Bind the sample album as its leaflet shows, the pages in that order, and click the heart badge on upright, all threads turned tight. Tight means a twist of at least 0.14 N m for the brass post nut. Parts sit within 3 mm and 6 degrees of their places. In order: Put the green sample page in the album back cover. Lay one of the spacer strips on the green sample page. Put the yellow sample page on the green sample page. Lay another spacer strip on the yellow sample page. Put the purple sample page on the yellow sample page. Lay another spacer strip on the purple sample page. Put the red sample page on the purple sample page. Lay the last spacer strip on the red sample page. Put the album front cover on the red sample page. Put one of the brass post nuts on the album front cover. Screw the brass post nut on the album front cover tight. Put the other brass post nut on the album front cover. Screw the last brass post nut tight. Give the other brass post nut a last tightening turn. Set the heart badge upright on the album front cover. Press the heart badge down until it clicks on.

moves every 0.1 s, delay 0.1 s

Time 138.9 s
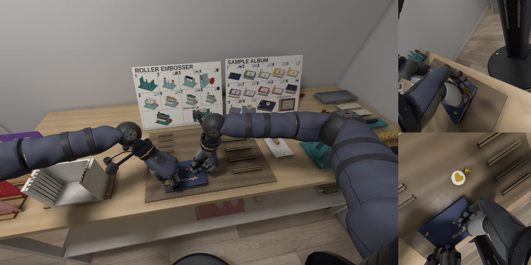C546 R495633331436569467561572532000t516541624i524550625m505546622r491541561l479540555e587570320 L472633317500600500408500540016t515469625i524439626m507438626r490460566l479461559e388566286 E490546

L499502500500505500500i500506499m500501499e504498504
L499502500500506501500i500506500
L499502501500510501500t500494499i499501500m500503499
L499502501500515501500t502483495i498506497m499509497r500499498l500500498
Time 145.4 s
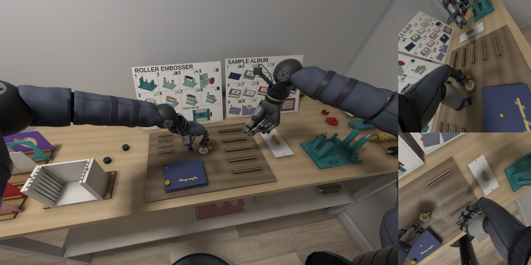C546 R545604353437569465561572534002t515538625i523555625m506555625r490541565l478539559e615556301 L499625353500600499423500437033t515478624i524429626m506429625r490460566l479460559e421538303 E490546

L514499517501467500500e514522508
L515501520501470500500e517526508
L516505522501478500500e525521508
L517510522500487500500
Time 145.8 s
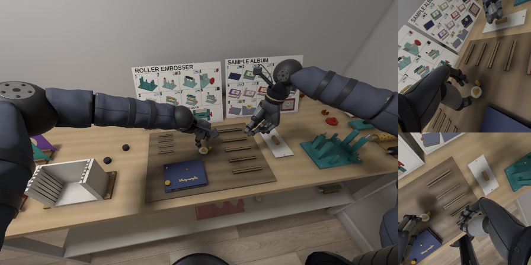C546 R545604353437570465561572534002t515538625i523555625m506555625r490541565l478539559e615556301 L505625361500600500456500410033t515478624i524429626m506429625r490460566l479460559e429546307 E490546

L516511519500494500500
L511509513
L505504506
hold
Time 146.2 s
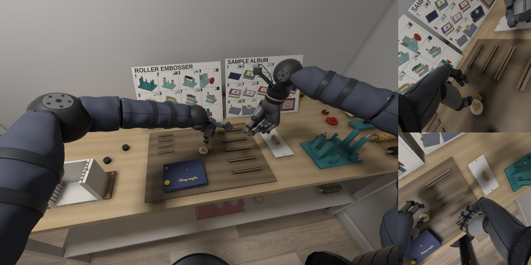C546 R545604353437569465561572534002t515538625i523555625m506555625r490541565l478539559e615556301 L511629368500600499464499407033t515478624i524429626m506429625r490460566l479460559e436551308 E490546

hold
hold
L499506500e499510501
Re500500500 L498513500501499500500e497518500
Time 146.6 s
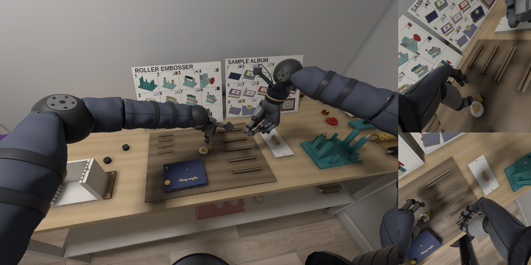C546 R545604353437569465561572534002t515538625i523555625m506555625r490541565l478539559e615556301 L511629368500600500464500407033t515478624i524429626m506429625r490460566l479460559e436553308 E490546

L498516500501498500500e499518500
L499516500500498500500
L502511499
L503506499e502510500
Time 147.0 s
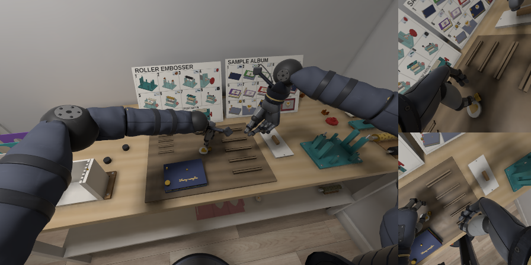C546 R545604353437570465561572534002t515538625i523555625m506555625r490541565l478539559e615556301 L511636368500600500466500406033t515478624i524429626m506429625r490460566l479460559e436559308 E490546

L504501498e501509500
L504499498e499508499
L505498498e502507500
L506498497e503507500
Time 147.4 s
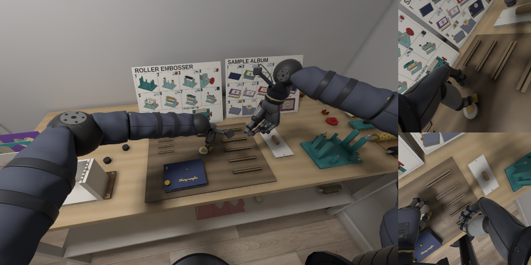C546 R545604353437569465561572534002t515538625i523555625m506555625r490541565l478539559e615556301 L513637367500600500466500406033t515478624i524429626m506429625r490460566l479460559e436562308 E490546

L507498498e502507499
L506498498e501507499
L505495498e502506500
L504491497e500504500
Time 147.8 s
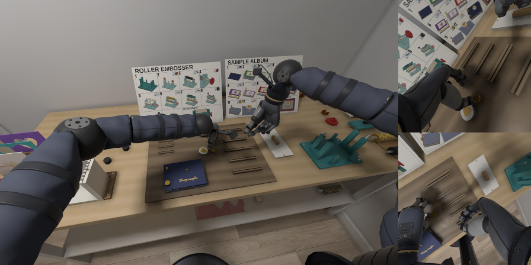C546 R545605353437569465561572534002t515538625i523555625m506555625r490541565l478539559e615556301 L515636366500600500466500406033t515478624i524429626m506429625r490460566l479460559e437565308 E490546

L503490490e494503499
L501492483e491501499
L501494483
L501496487
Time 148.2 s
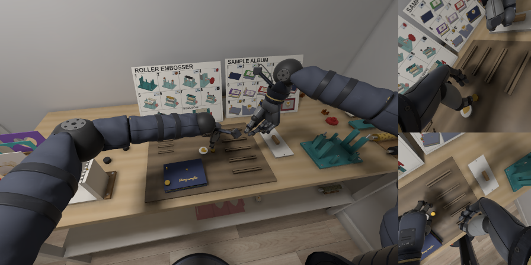C546 R545604353437569465561572534002t515538625i523555625m506555625r490541565l478539559e615556301 L516632362500600500466500406033t515478624i524429626m506429625r490460566l479460559e434566307 E490546

L501498493
L500500497
hold
hold
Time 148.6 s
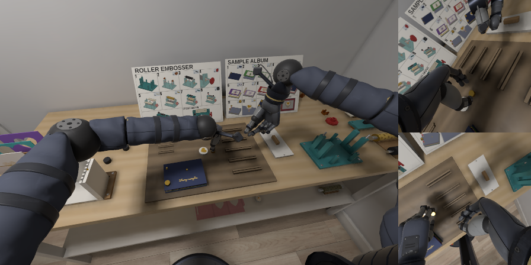C546 R545604353437569465561572534002t515538625i523555625m506555625r490541565l478539559e615556301 L516631359500600500466500406033t515478624i524429626m506429625r490460566l479460559e434565307 E490546

hold
L500505499t500498500i500502500m500502500
L499511499t500496499i500503499
L498515499499499500500t500498500i500501500
L498516499t500497500i500503500m500502500
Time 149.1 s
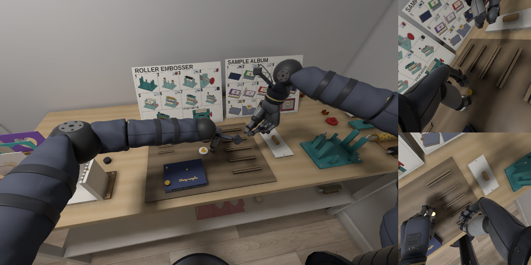C546 R545604353437569465561572534002t515538625i523555625m506555625r490541565l478539559e615556301 L516635359500600499466500406029t516475624i524432625m506431625r490460566l479460559e434568307 E490546

L499513499t499499501m500503500
L500508499t499497501i500505500m500505500
L500503500t500496500i500505500m500505500
Lt500495500i500505500m500505500
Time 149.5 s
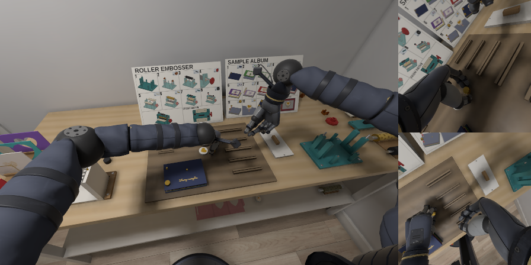C546 R545604353437569465561572534002t515538625i523555625m506555625r490541565l478539559e615556301 L516639358500600499467499406022t515473625i524436626m506436625r490460566l479460559e434570307 E490546

L500500500t500494500i500506500m500505500
Li500506500m500505500
Lt500499500i500506500m501500500
hold
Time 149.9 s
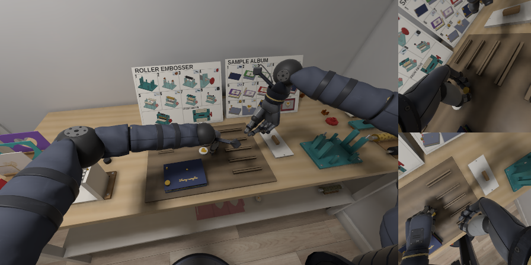C546 R545604353437570466561572534002t515538625i523555625m506555625r490541565l478539559e615556301 L516639358500600499467499406014t515469625i524442626m506439626r490460566l479460559e434570307 E490546

Lt500493498i499502499m500503499
Lt501487497i499504498m499506498r500500497l500500498
hold
Li499505498r500500497l500500497
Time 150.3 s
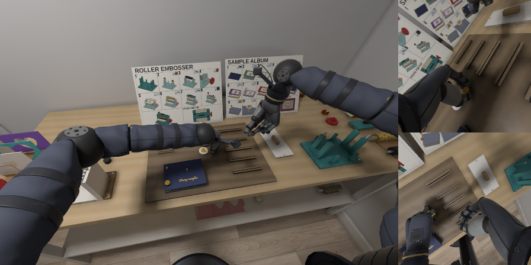C546 R545604353437569465561572534002t515538625i523555625m506555625r490541565l478539559e615556301 L516639358500600499467499406012t515467625i524442626m506439626r490460564l479460557e434570307 E490546

R498500499t500505500i500496500m500496500 Lt501490497m500506498r500500497
R491504496i500495500m500495500 L500498500r500500497l501499498
R482509492t500503500i500497500m500498500 L500494500r500500497l501499498
R472514487t501506498i499498499m500498499 L500485500t501489497m500506497r500500497l500499498
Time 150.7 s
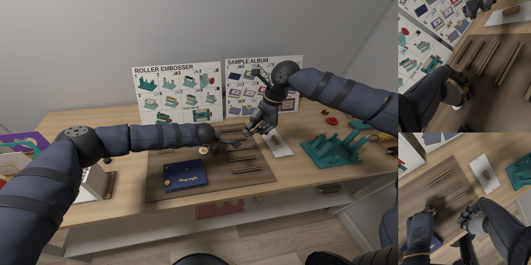C546 R542606351437570465561572534000t515541625i524552626m506552625r490541565l478539559e614557302 L516638358500600499467499406011t515467625i524443625m506439626r490460560l479460555e434570307 E490546

R465517484t501511496i499496498m500496498r500500498l501500498 L497478499l500500498e495485502
R462519482t501509496m500496498r500500497e486505513 L488478494500496500500i499505498r500499497l500500498e488483501
R462518482t500504499i500498499m500498499l501500497e484505514 L477482488500492500500l500499498
R462518482r500500497e480507516 L464489481500488500500t501488496
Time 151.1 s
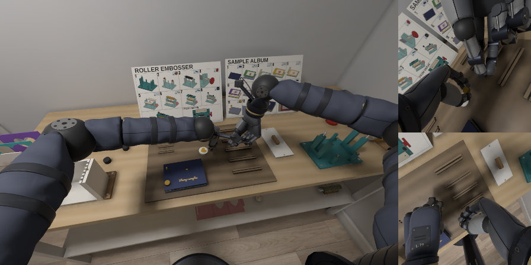C546 R526614344437569465561572534000t515544624i524552625m506552625r490541563l479539557e608559308 L511630356500600499472500404011t515467625i524443625m506439625r490459557l479459552e429564307 E490546

R462519482l500500498e480509515 L455494476500485500500t501487496i498506498m500507497r499499499l500499499
R461519482r500501498l500501498e477509516 L451497474500483500500r499498499
R462518483500500500500l500501499 L451497474500483500500
R462519482 L451499473500483501500
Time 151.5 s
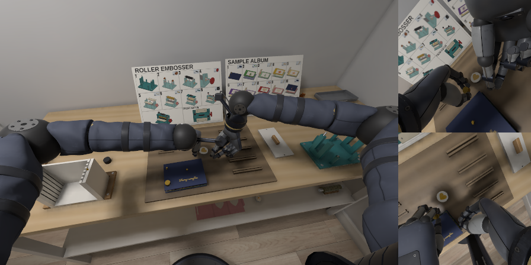C546 R510622337437570465561572534000t515543624i524552625m506552625r490541560l479540555e599563315 L491627345501600501495501400011t515467624i524443625m506439625r490458556l478458551e412562302 E490546

R463519483 L452499473499483501500e467499484
R468518485 L454500475499484501500e469499483
R475516488 L459501478499486500500e473500483
R486513493 L473506485499491500500
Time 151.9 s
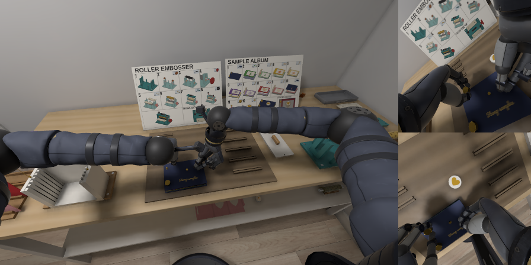C546 R496630330437570465561572534000t515543624i524552625m506552625r490541560l479540555e588568320 L472627335501600501518501402011t515467624i524443625m506439625r490458556l478458551e399563294 E490546

R495512497 L488509493500496501500
R500508500
R501505500 L500502500
hold
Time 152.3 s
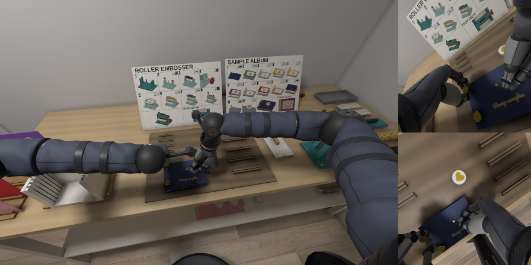C546 R494633330437569465561572534000t515542625i524552625m506549624r490541560l479540555e586569320 L469630333500600501522501402011t515467624i524443625m506439625r490458556l478458551e396564293 E490546

R500504500
hold
Rt500505498m500503501
hold
L501501501
L501503501
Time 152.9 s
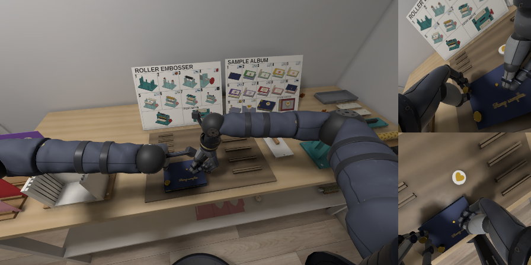C546 R494633330437570466561572534000t515542625i524552625m506548623r490541560l479540555e586570320 L469630333500600501522501402011t515467624i524443625m506439625r490458556l478458551e397564293 E490546

Rt501505498 L501505501
L500505500t500487496
Rm500504501 L500505500
L500505500
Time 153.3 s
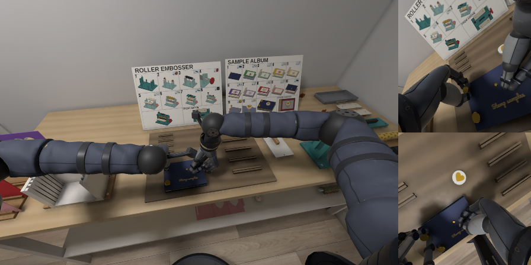C546 R494633330437570466561572534000t516542624i524552625m506548623r490541560l479540555e586569320 L469631333500600501522501402011t515467624i524443625m506439625r490458556l478458551e397565293 E490546

hold
Rt500504498m500504502
hold
hold
L499500500499521500500e484489490
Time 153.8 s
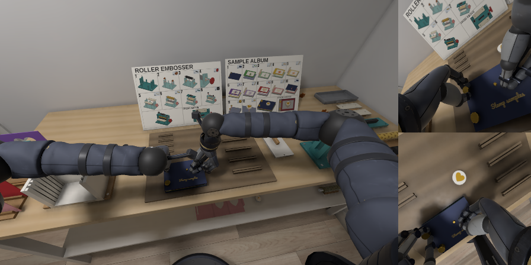C546 R494633330437570466561572534000t516542624i524552625m505547623r490541560l479540555e586570320 L469633333500600501522501402011t514467624i524442625m506439625r490458556l478458551e397566293 E490546

L499500500499543500500t500489497i499505499
L499500499500552499500t500490497m500506498
L499500499500552499500e477476481
L499500500500543499500t500491497i499505498
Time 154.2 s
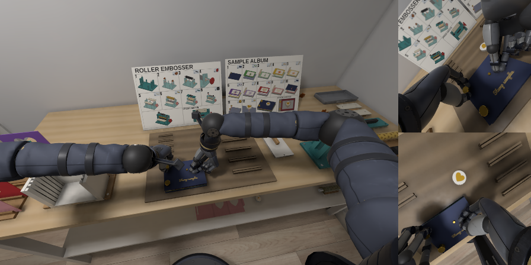C546 R495633330437570466561572534000t516542624i524551625m505547623r490541560l479540555e587570320 L469633333500600499464499407011t515467624i524442626m506439625r490458556l478458551e386558285 E490546

L500500500500533499500m500506498e500471499
L500501500500528499500
L499500500500526500500
L499500500500524500500t500491498i499504499
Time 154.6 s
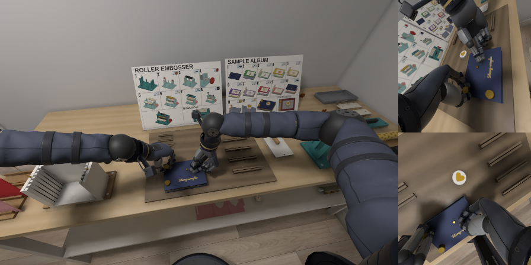C546 R494633330437570466561572534000t516542624i524551625m505547623r490541560l479540555e587569320 L469632333500600500424500435011t515467624i524443625m506439625r490458556l478458551e388545286 E490546

L499500501500522500500e502500502
Rm500505502 L499500501500521500500e493524497
L499500500500521499500
L499500500500522499500
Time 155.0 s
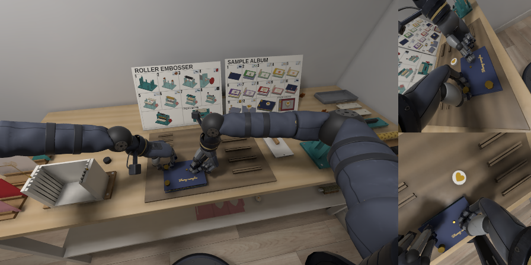C546 R494633330437570466561572534000t516542624i524551625m505547622r490541560l479540555e586570320 L469633333500600500407500462011t515468625i524442626m506440625r490458556l478458551e387550286 E490546

L499500501500527500500
L499500501500536500500
L499500501500544500500
L499500501500550500500e529515522
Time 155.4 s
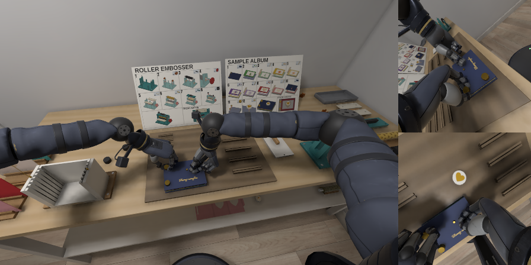C546 R494633330437570466561572534000t516542624i524551625m505547622r490541560l479540555e586570320 L468632333500600499400500507011t515467625i524442626m506439626r490458556l478458551e390562289 E490546

L500500501501554500500
Rt501504499 L500500501501555500500e542505527
L500500501500555501500
L500500501500555501500e548498524
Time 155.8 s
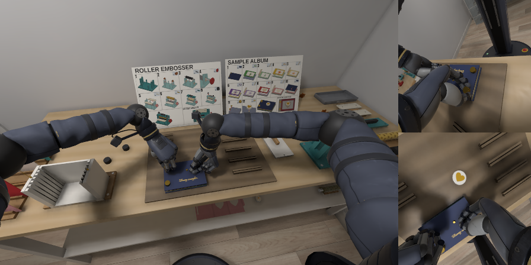C546 R494633330437570466561572534000t516542624i524551625m505547622r490541560l479540555e587570320 L468632333501600500434501575011t515467625i524442626m506439626r490458556l478458551e407565299 E490546

L500500502500555501500
L500500501501555501500e542493516
L501500501501551501500t499494498i499503498m500504498
L501500501501535502500t500498500i500501500m500501500
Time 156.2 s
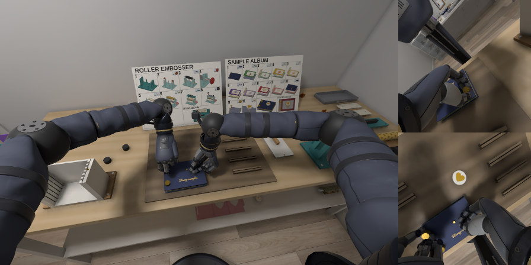C546 R494633330437570466561572534000t516542624i524552625m505547622r490541560l479540555e586570320 L468633333502600499508501600011t515468625i524442626m506440626r490458556l478458551e423563306 E490546

L500500501501519502500t500501500i500499500m500499500
L500500501501510501500t500502500i500498500m500497500
Rt500504499 L499500501501500501500t499503500i500497500m500496500
L499500501500477501500t500504500i500495500m500495500e491502498
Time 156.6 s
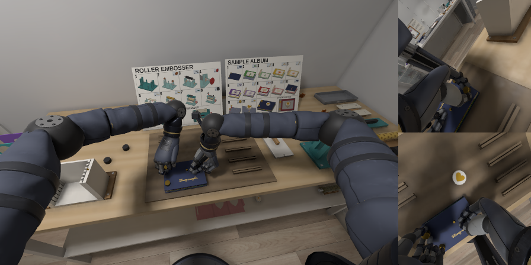C546 R494633330437570466561572534000t516542624i524552625m505547622r490541560l479540555e586570320 L469633334501600500534500594016t515470625i524440626m506438626r490458556l478458551e426562306 E490546

L499500500500456500500i500493500m500496500r500502503l500500503
L499501500500446500500i500495500m500498500r500502506l501502505e464505488
L499501499500443500500i500498500r500501504l501503504
L500500500500443500500r500500502l501502504e454501480
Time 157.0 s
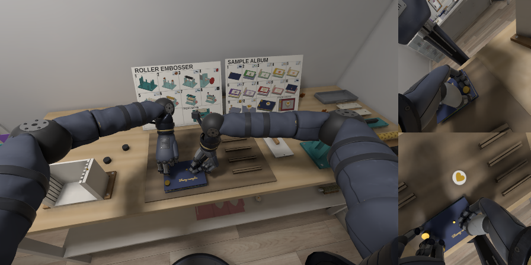C546 R494632330437570466561572534000t516542624i524552625m505547622r490541560l479540555e587569320 L469632333500600500472500596025t515473625i524433626m506433626r490460560l478459555e413564302 E490546

L500499499500443499500r500500502l500501504
L500499499500443499500t500499500l500500503e453495473
L500500499500443499500r500500502
L500500500500445500500r500500502
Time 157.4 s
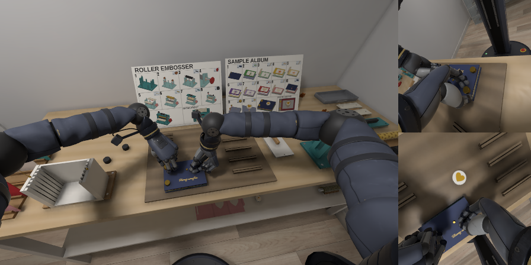C546 R494633330437570466561572534000t516542624i524552625m505547622r490541560l479540555e587569320 L469633333500600500410500544024t515473625i524434626m506433626r490460563l478461559e394562292 E490546

L500500499500449500500r500500502e474476480
L501499500500460499500r500500502
L501499500501471499500e495474495
L501500500501477499500r500500501
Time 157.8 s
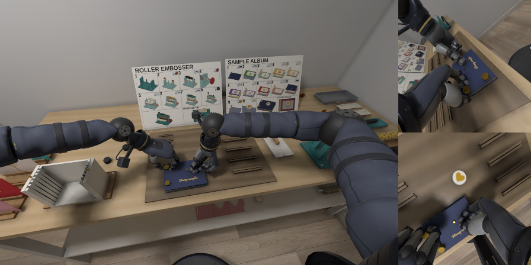C546 R494633330437570466561572534000t516542624i524552625m505547622r490541560l479540555e587570320 L469633333500600499402499479024t516472625i524434626m506433626r490460565l478461559e387553286 E490546

L501499500500479500500
L500500499500479500500
L500500499500479500500e503487501
L501500499499478500500e493512496
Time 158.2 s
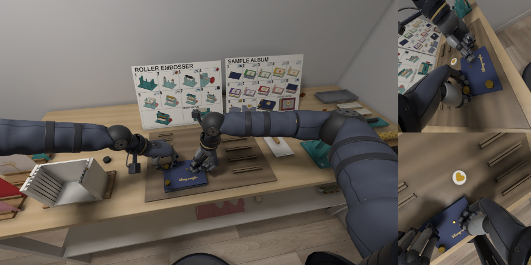C546 R494632330437570465561572534000t516542624i524552625m505547622r490541560l479540555e586569320 L469632333500600500414500449024t516472625i524434626m506433626r490460566l478461559e389542287 E490546

L501501500499477500500e488530493
L500501501500476500500e488536492
L500500502501475500500t499496500i500504500m500503500e491538491
L500500501501466500500t499493500i500507500m500506500e499546495
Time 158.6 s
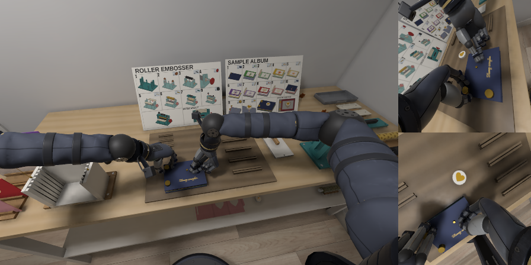C546 R494633330437570466561572534000t516542624i524552625m505547622r490541560l479540555e587570320 L469633333500600499436499423023t516472625i524434626m506433626r490460566l478461559e385557284 E490546

L500500501500453500500
L501500502500445500500t500494499i500507499m500506499
L502500502500445501500t501497499i500503499m500502499e535522526
L501500501500464501500t502492498i499503499m500502499
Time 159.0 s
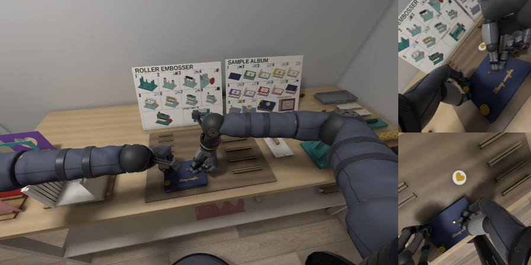C546 R495633330437570466561572534000t516542624i524552625m505547622r490541560l479540555e587570320 L469633333501600499499499400013t514468625i525441626m507439626r490460566l478461559e393572289 E490546

Lt503487496i498504498m500504498r500500497l501500497
L500499500500501501500i499504499
L500499500500506501500t503489497r500500497
L500500501500524500500m499504498r500500497l501499498
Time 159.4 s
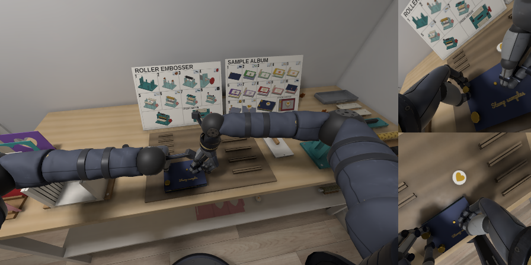C546 R494633330437570466561572534000t516542624i524552625m505547622r490541560l479540555e587570320 L469633333500600500518500402012t514466625i524441626m507439625r490460563l479461557e395573290 E490546

L500500500500545500500t502491498l501499498e470481479
L500499499500552500500t501492498i499503499m500502499r500500497l500500498
L500500499500549499500t500491497m500502499r500499497l500500498
Rt500504499 L500500500500545499500t499490497i499505498m500503499l500500498
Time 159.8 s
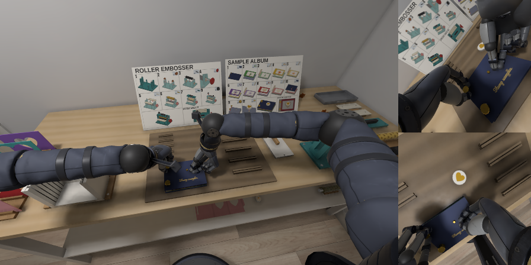C546 R495633330437570466561572534000t516542624i524552625m505548622r490541560l479540555e587570320 L469633333499600499459499409011t516466625i524441626m506439625r490460560l479460554e385565283 E490546

L500499500500539499500m500504499r500499498l500499498e496473499
L500499500500532499500r500499498
L500499501500529499500l500499499
L500499501500529500500t500493498i499503499m500503499r500499499
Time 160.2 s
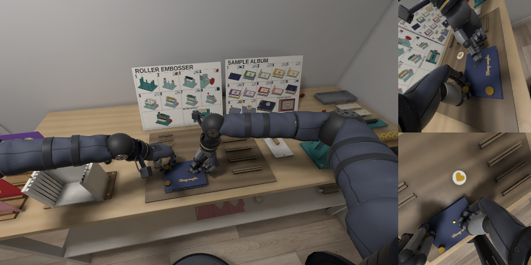C546 R494633330437570466561572534000t516542624i524552625m505547622r490541560l479540555e587570320 L469633333500600500418500443011t515466625i524441625m506439625r490458557l478459552e384556283 E490546

L500499501500531500500
L500499500500532500500t500492498i499504499r500499500l500500501
L500499500500532499500t500491498e508516507
L500500500500536499500t500490497i499505499m500504499l501500500
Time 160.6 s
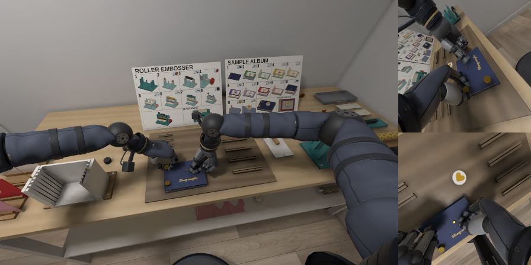C546 R494633330437570466561572534000t516542624i524552625m505547622r490541560l479540555e587570320 L469633333500600500401500484011t515466625i524441626m506439625r490457557l478459552e387561286 E490546

L500500500500546500500r499500499l500500499
L500500500500556501500t499490497i499505498e536511527
L500500500500560500500t499491497
L501499501500561500500e550502530
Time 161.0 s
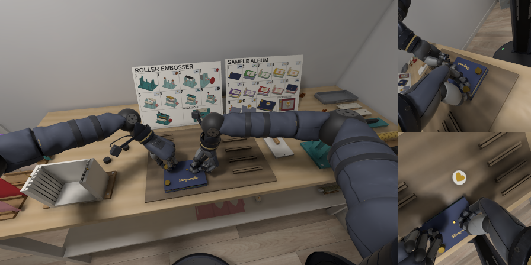C546 R495633330437570466561572534000t516542624i524552625m505547622r490541560l479540555e587569320 L468633333500600500415500552011t515466625i524441626m506439626r490458556l478459551e400566295 E490546

L500500500500561501500
L500499500500561502500e551495523
L500499501500561502500
Rm500505503 L500499501500555501500t500493498i499503499m500502499e536491512
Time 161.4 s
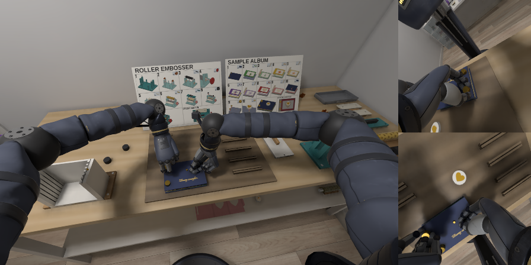C546 R494633330437570465561572534000t516542624i524552625m505547622r490541560l479540555e586570320 L469633333501600500487500599011t515466625i524441625m506439626r489458556l478459551e420565304 E490546

L500499500500536501500t500498500i500501500m500501500
L499499500501518502500t500501500i500499500m500499500
L499500500501509502500t499502500i500498500m500498500
L499500500500505501500t499503500i500497500m500496500
